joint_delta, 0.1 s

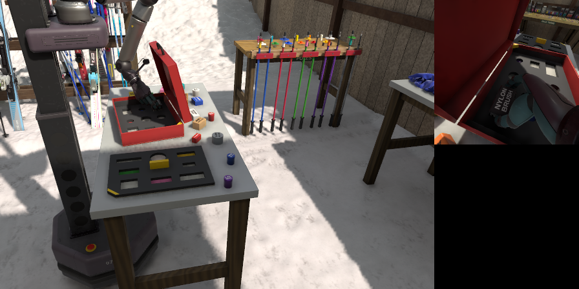R joints -30 95 17 102 77 -66 62, 340 100 818, 50 0 -86, 1 -100 0, 69, tips 15 5 124, 23 89 125, 6 89 125, -10 42 56, -22 41 51. Torso joints 925. Base. Camera 66 -1332 1471, 33 78 -52, 93 -38 3

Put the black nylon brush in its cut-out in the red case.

R501493501508501499501504t500497500i500503500m500503500r499500500l500500500 B500500500
